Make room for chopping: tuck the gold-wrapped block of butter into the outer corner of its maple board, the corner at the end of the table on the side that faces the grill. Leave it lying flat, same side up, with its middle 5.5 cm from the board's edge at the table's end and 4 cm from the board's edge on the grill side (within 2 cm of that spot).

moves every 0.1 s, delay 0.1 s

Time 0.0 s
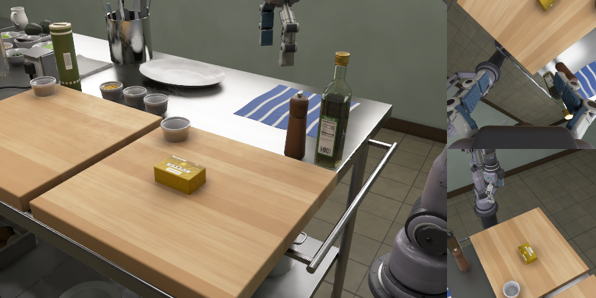C530 R521561440500600500480500598106

hold
R493505503500503500500
R482513507500507500500
R471522510500510500500
R464530512500513500500
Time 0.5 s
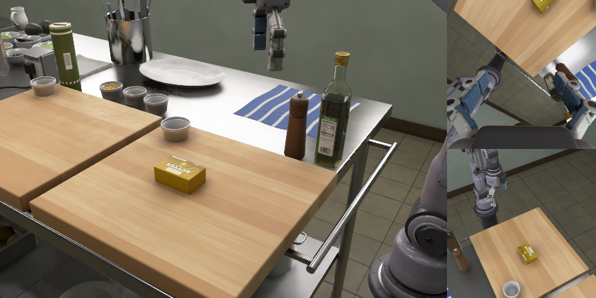C530 R516565442500600500487500599106

R462534513500515500500
R463536513500515500500
R465538513500515500500
R466539512500515501500
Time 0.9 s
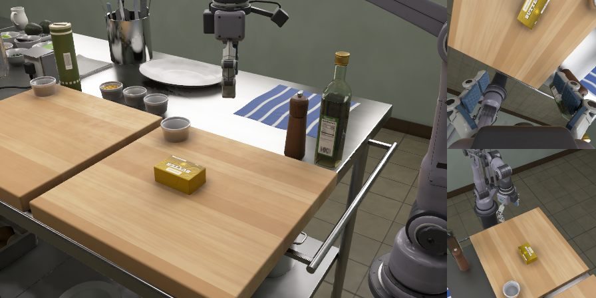C530 R500580448500600499509500600106

R467540512501515501500
R469541511501515500500
R471542511500515500500
R472544510500515500500
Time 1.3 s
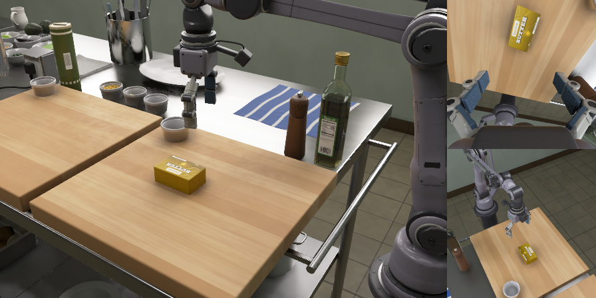C530 R485598453500600500531500595106

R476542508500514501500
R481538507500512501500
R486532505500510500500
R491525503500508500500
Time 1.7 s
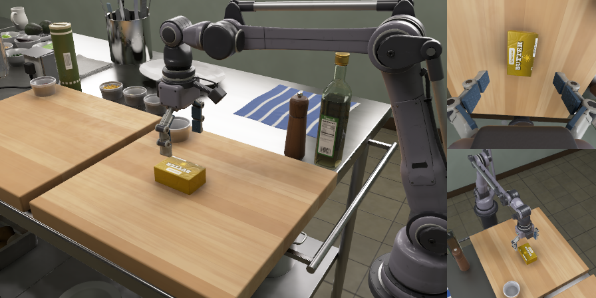C530 R476616456500600500550500587106

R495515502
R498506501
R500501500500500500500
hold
